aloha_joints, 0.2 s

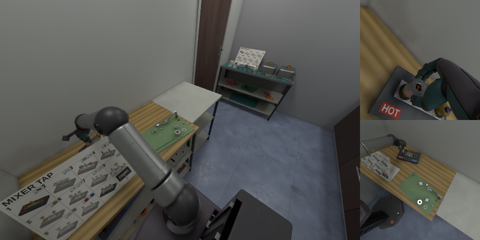R joints -1 56 7 61 2 26 -15, 774 87 113, 3 -1 -100, 96 27 2, 36, tips 14 20 124, 24 70 126, 6 71 126, -10 43 56, -22 42 51. Torso joints 685. Base. Camera -4 90 756, 46 -56 -68, -77 -64 0
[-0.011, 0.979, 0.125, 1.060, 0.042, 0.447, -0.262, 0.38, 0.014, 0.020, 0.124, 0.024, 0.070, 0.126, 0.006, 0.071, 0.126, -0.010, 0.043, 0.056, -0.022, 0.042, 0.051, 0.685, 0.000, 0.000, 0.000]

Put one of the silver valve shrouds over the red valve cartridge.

[-0.012, 0.986, 0.124, 1.066, 0.040, 0.433, -0.262, 0.22, 0.016, 0.032, 0.122, 0.023, 0.064, 0.124, 0.006, 0.065, 0.124, -0.011, 0.042, 0.056, -0.022, 0.042, 0.051, 0.685, 0.000, 0.000, 0.000]
